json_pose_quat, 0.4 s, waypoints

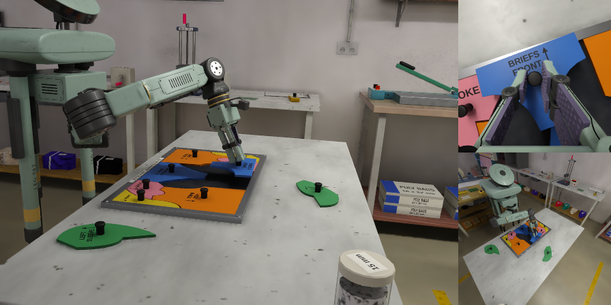R 702 9 75, 41 -9 -91, -21 -98 0, 18. Base. Camera 999 -1068 387, -28 92 -26, 95 30 4
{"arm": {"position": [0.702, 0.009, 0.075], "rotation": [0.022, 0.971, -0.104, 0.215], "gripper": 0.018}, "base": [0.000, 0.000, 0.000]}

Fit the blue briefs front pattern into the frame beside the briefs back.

{"arm": {"position": [0.697, -0.013, 0.054], "rotation": [0.027, 0.969, -0.123, 0.214], "gripper": 0.015}}
